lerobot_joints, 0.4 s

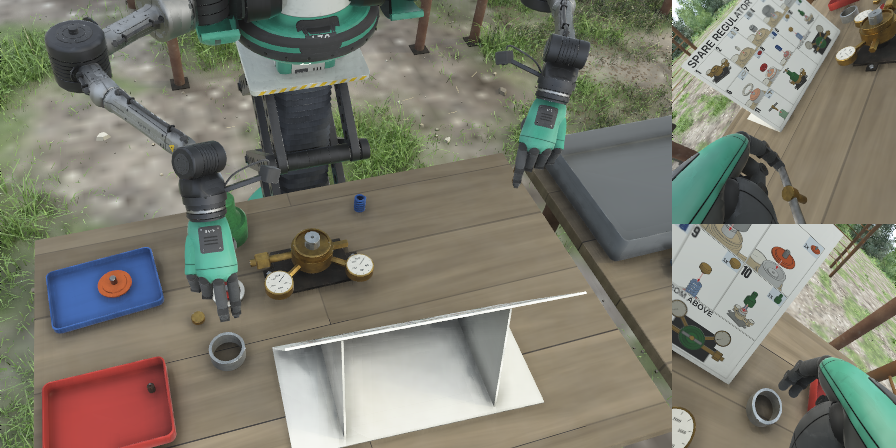R joints 105 58 -97 92 68 -61 46, 621 -292 120, -1 0 -100, 100 -10 -1, 68, tips 15 5 124, 24 88 125, 6 89 125, -10 41 66, -21 39 59. L joints 74 78 -58 110 91 -63 -5, 503 288 142, -1 0 -100, -82 58 1, 43, tips 15 -8 125, 15 -85 125, 6 -45 63, -10 -43 56, -22 -42 51. Torso joints 229. Base. Camera 1217 -322 982, -61 21 -76, 29 96 4
{"right_j1.pos": 104.8, "right_j2.pos": 58.1, "right_j3.pos": -97.1, "right_j4.pos": 91.9, "right_j5.pos": 68.4, "right_j6.pos": -61.3, "right_j7.pos": 46.0, "right_grip.pos": 71, "right_thumb_x.pos": 15.1, "right_thumb_y.pos": 5.2, "right_thumb_z.pos": 124.4, "right_index_x.pos": 23.7, "right_index_y.pos": 88.3, "right_index_z.pos": 125.2, "right_middle_x.pos": 6.1, "right_middle_y.pos": 88.8, "right_middle_z.pos": 125.2, "right_ring_x.pos": -9.8, "right_ring_y.pos": 40.7, "right_ring_z.pos": 65.5, "right_little_x.pos": -21.5, "right_little_y.pos": 39.5, "right_little_z.pos": 59.2, "left_j1.pos": 73.6, "left_j2.pos": 77.8, "left_j3.pos": -57.8, "left_j4.pos": 110.2, "left_j5.pos": 91.2, "left_j6.pos": -62.9, "left_j7.pos": -4.7, "left_grip.pos": 44, "left_thumb_x.pos": 15.3, "left_thumb_y.pos": -7.6, "left_thumb_z.pos": 124.7, "left_index_x.pos": 14.9, "left_index_y.pos": -85.5, "left_index_z.pos": 125.3, "left_middle_x.pos": 6.1, "left_middle_y.pos": -44.8, "left_middle_z.pos": 62.9, "left_ring_x.pos": -10.4, "left_ring_y.pos": -43.4, "left_ring_z.pos": 55.7, "left_little_x.pos": -21.9, "left_little_y.pos": -41.6, "left_little_z.pos": 51.1, "t1.pos": 229.5, "forward.pos": 0.0, "left.pos": 0.0, "turn_left.pos": 0.0}

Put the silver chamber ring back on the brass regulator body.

{"right_j1.pos": 97.4, "right_j2.pos": 51.4, "right_j3.pos": -95.8, "right_j4.pos": 75.2, "right_j5.pos": 73.1, "right_j6.pos": -51.0, "right_j7.pos": 31.4, "right_grip.pos": 71, "right_thumb_x.pos": 15.1, "right_thumb_y.pos": 5.0, "right_thumb_z.pos": 124.4, "right_index_x.pos": 23.7, "right_index_y.pos": 88.5, "right_index_z.pos": 125.2, "right_middle_x.pos": 6.0, "right_middle_y.pos": 89.4, "right_middle_z.pos": 125.1, "right_ring_x.pos": -9.8, "right_ring_y.pos": 40.6, "right_ring_z.pos": 65.1, "right_little_x.pos": -21.2, "right_little_y.pos": 39.4, "right_little_z.pos": 59.0, "left_j1.pos": 73.7, "left_j2.pos": 77.9, "left_j3.pos": -57.7, "left_j4.pos": 110.4, "left_j5.pos": 91.2, "left_j6.pos": -63.0, "left_j7.pos": -4.6, "left_grip.pos": 29, "left_thumb_x.pos": 16.0, "left_thumb_y.pos": -20.6, "left_thumb_z.pos": 124.4, "left_index_x.pos": 16.4, "left_index_y.pos": -73.0, "left_index_z.pos": 125.4, "left_middle_x.pos": 6.1, "left_middle_y.pos": -44.9, "left_middle_z.pos": 62.8, "left_ring_x.pos": -10.6, "left_ring_y.pos": -43.7, "left_ring_z.pos": 55.4, "left_little_x.pos": -21.2, "left_little_y.pos": -40.9, "left_little_z.pos": 51.3, "t1.pos": 229.3, "forward.pos": 0.1, "left.pos": -0.1, "turn_left.pos": 0.0}
